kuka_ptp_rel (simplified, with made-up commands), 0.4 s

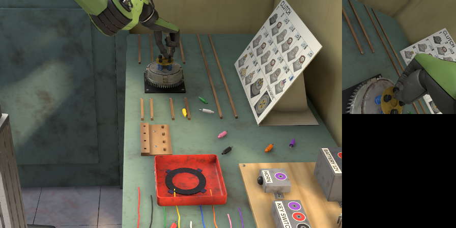R joints -6 41 87 -72 58, 384 -535 105, -20 -18 -96, 57 -82 4, 0, tips 11 35 124, 16 56 125, 7 44 67, -10 40 60. Torso joints 918. Base. Camera -1148 -604 814, 85 3 -53, 5 -100 3

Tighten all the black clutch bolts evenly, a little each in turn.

PTP_REL {A1 1.18, A2 -0.47, A3 -0.81, A4 -2.30, A5 3.66}
SET_thumb({thumb_x 0.4, thumb_y -1.2, thumb_z 0.6})
SET_index({index_x -0.2, index_y 2.2, index_z 1.4})
SET_middle({middle_x 0.1, middle_y 0.6, middle_z -2.7})
SET_ring({ring_x 0.0, ring_y 1.0, ring_z -1.4})
